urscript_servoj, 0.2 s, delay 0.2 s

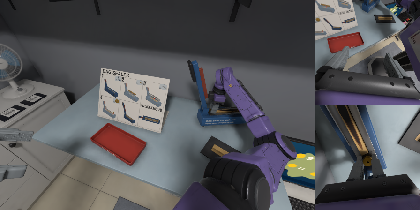R joints -39 62 -117 91 13 141 63, 285 -678 938, 0 0 -100, -60 80 0, 24. L joints 116 48 82 98 129 83 -82, 448 47 1167, -22 -75 -62, -97 26 3, 94. Torso joints 724. Base. Camera 110 -59 1453, 54 -54 -65, -71 -71 0
servoj([-0.6808, 1.0804, -2.0411, 1.5819, 0.2227, 2.4563, 1.0967]) # right
rq_move(189) # right
servoj([2.0242, 0.8365, 1.4375, 1.7191, 2.2465, 1.4462, -1.4225]) # left
rq_move(0) # left
set_torso([0.724])
set_base([0.000, 0.000, 0.0000])

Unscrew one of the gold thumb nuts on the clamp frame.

servoj([-0.8521, 1.1395, -1.9746, 1.5572, 0.4283, 2.3027, 0.2239]) # right
rq_move(216) # right
servoj([2.0237, 0.8337, 1.4372, 1.7164, 2.2462, 1.4465, -1.4224]) # left
